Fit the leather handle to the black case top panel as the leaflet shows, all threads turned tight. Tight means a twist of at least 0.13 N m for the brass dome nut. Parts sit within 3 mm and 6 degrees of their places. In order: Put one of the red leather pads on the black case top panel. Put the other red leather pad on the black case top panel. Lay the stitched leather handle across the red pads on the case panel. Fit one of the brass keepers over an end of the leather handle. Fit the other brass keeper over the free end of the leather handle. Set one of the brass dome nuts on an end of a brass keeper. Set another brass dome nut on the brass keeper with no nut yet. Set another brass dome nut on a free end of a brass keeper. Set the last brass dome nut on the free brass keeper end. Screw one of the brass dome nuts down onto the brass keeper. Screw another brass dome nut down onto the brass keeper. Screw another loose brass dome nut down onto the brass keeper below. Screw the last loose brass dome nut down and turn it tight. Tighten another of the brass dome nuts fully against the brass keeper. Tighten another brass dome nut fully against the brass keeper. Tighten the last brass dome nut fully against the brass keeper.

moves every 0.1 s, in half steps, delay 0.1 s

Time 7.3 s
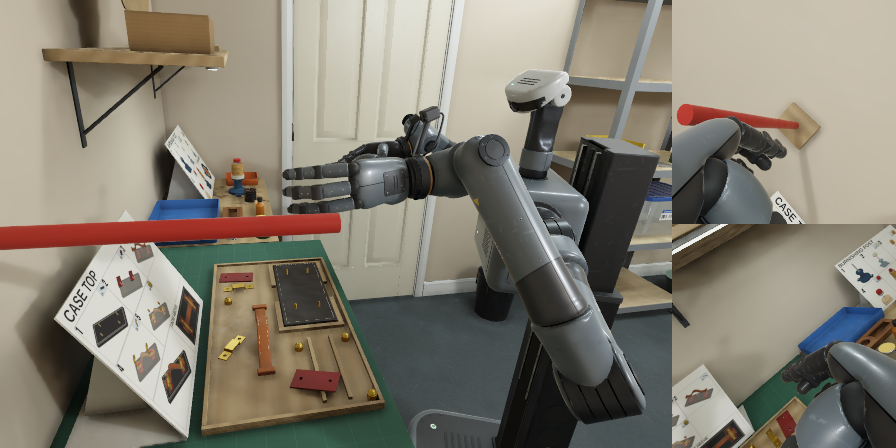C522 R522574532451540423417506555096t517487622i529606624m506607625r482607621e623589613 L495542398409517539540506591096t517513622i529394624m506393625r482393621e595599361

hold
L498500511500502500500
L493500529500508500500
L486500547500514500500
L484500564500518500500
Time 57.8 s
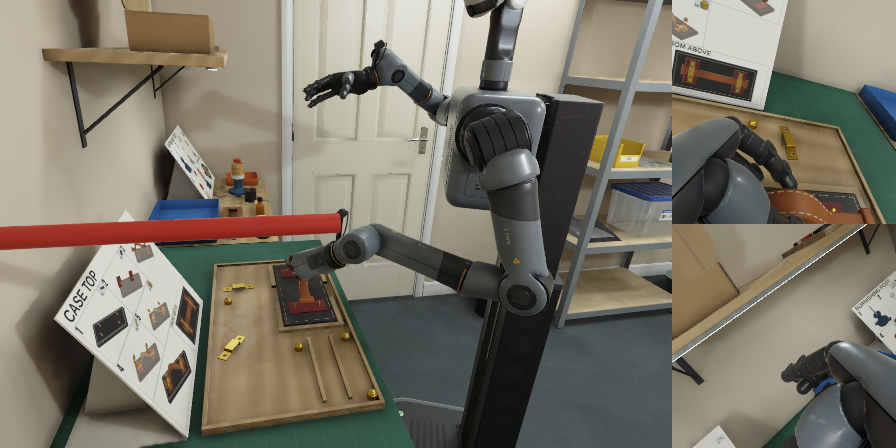C522 R495528545451540423417506556096t517487622i529606623m506607625r482607621e597544626 L484631492481560578592483536010t516472623i525436624m506455563r486457556e599603429

L501514499e497498492
L501506499e498500496
Lt504487497
hold
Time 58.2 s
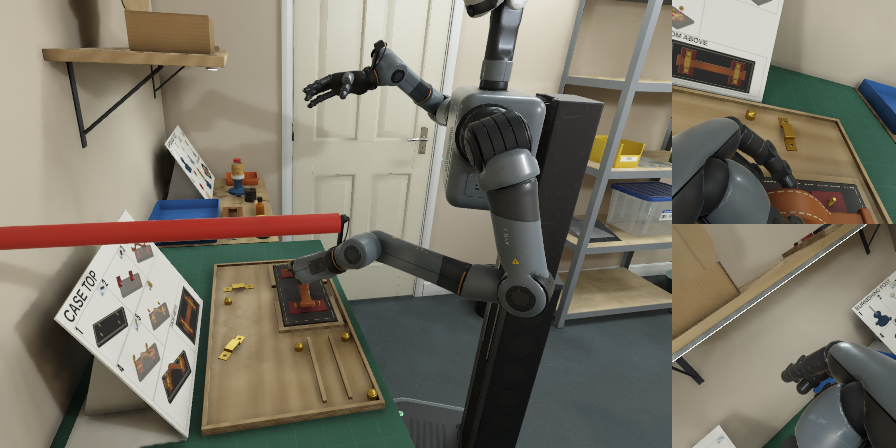C522 R495528545451540423417506556096t517487622i529606623m506607625r482607621e597544626 L485633493481560578592483536010t516472623i525436624m506455563r486457556e599603427

L499500499
L498502496503498497500
L498504493504498496500
L500504492504498496500
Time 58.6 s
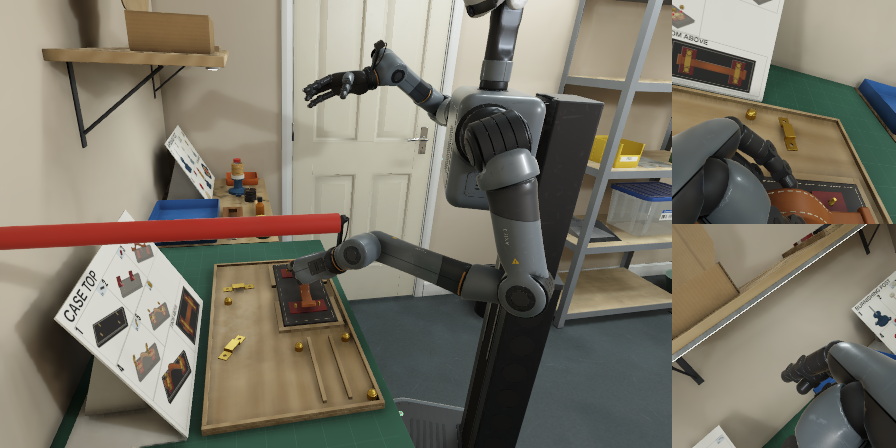C522 R495528545451540423417506556096t517487622i529606623m506607625r482607621e597544626 L484634492481559579591481536010t517472623i525436624m506455563r486457556e599603427

L500504492504498496500
L501504496
L501506499
L500506500
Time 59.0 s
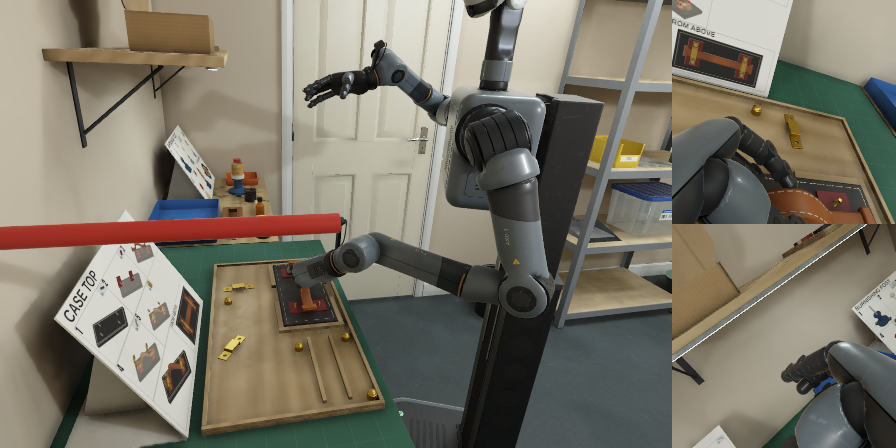C522 R495528545451540423417506556096t517487622i529606624m506607625r482607621e597544626 L484635491482557580590478537010t517472623i525436624m506455563r486457556e599603426

L500506500
L500506500
L500506500
L500506500
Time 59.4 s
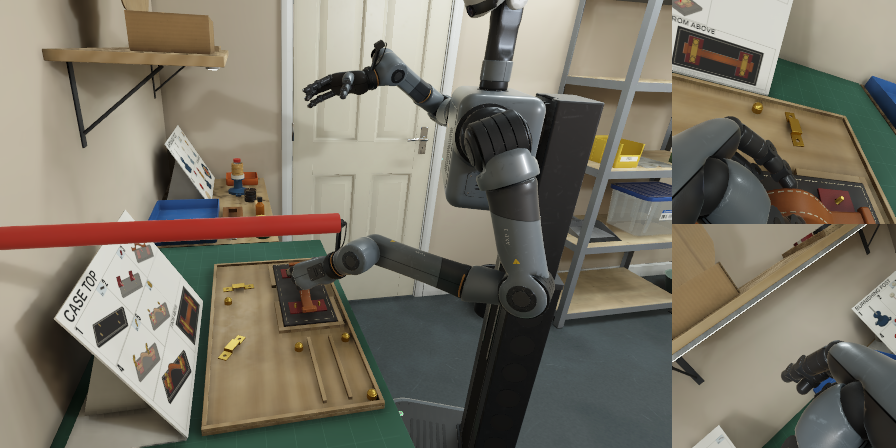C522 R495528545451540423417506556096t517487622i529606623m506607625r482607621e597544626 L484636491482557580590478537010t517472623i525436624m506455563r486457556e599603427

L501504499
L500500500
hold
hold
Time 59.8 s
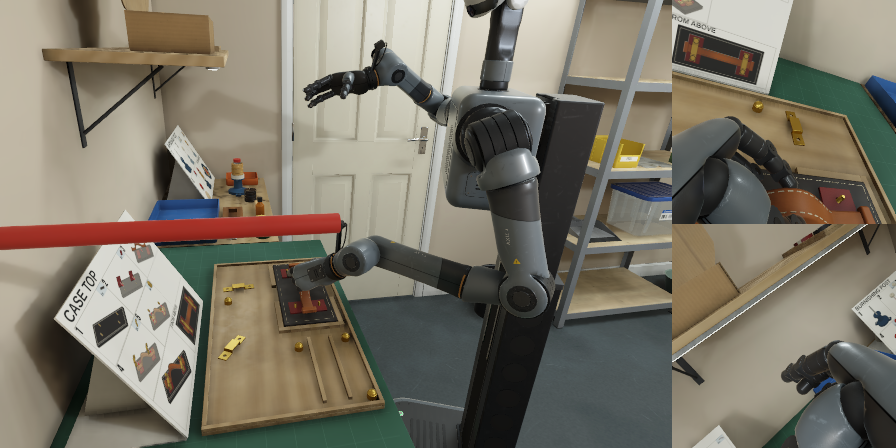C522 R495528545450540423417506556096t517487622i529606623m506607625r482607621e597544626 L484636491481557580590478537010t517472623i525436624m506455563r486457556e599603427

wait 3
L501500499
L501500499500502500500
L503500497
L503500497500504500500
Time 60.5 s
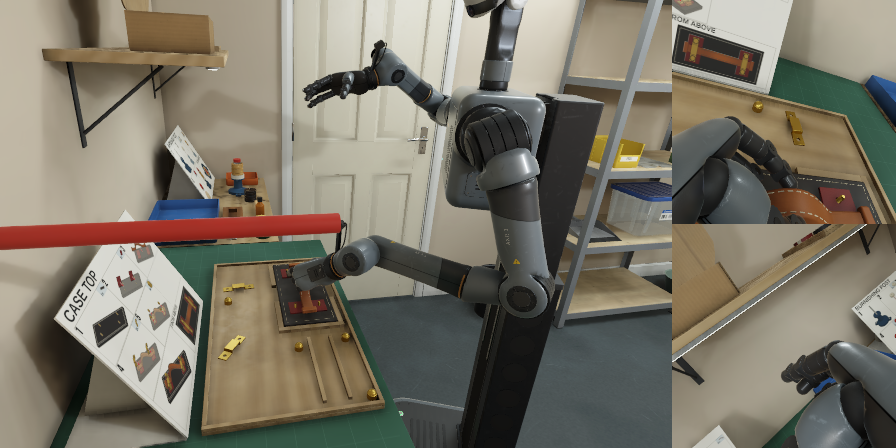C522 R495528545451540423417506556096t517487622i529606623m506607625r482607621e597544626 L484636491482558580591478536010t517472623i525436624m506455563r486457556e598603426

L503500497
L501500499500502500500
L501500499
hold
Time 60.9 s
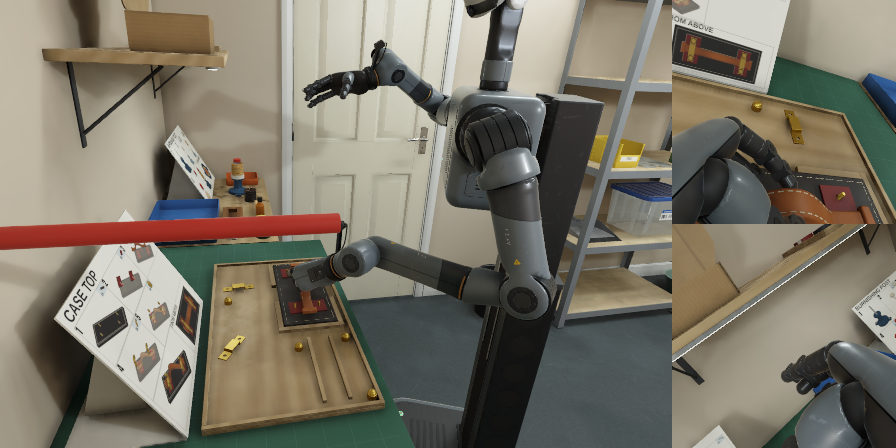C522 R495528545450540423417506556096t517487622i529606623m506607625r482607621e597544626 L485636490484557580591478534010t517472624i525436624m506455563r486457556e598602424

hold
Lt502490498i499509498
Lt501497499i500503499
Lt500501500i500499500
Lt500501500i500499500
Lt500502500i500498500
Lt500502500i500498500
Lt500503500i500497500
Lt500503500i500498500m500500501r500500501
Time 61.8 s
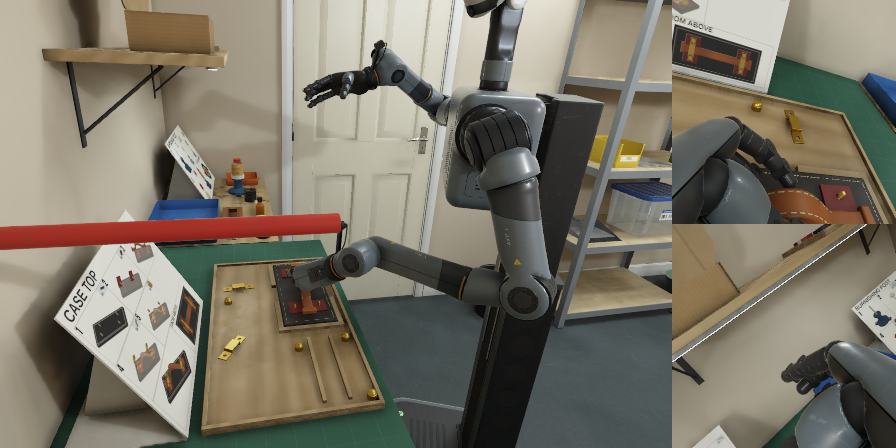C522 R495528545451540423417506556096t517487622i529606623m506607625r482607621e597544626 L485637490484557580591478534015t516475624i525432625m506455563r486457556e598602424

Lm500501505r500501505
Li500499500m500500506
Lm500500506r500501505
L500498500i500499500m500500506r500501505
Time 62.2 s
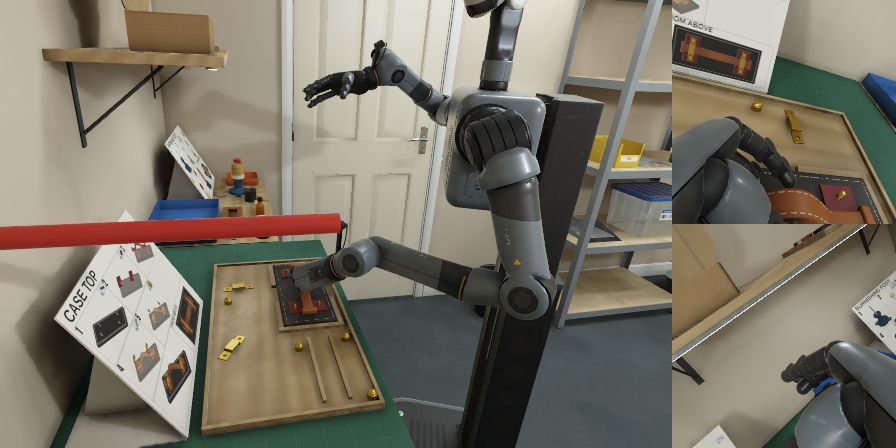C522 R495528545451540423417506556096t517487622i529606623m506607625r482607621e597544626 L485636490484557580591478534018t516477624i526431625m506456568r487458561e598602424

L500494500m500501505r500501505
L500482500
L499470499m500500502
L492460488496502499500
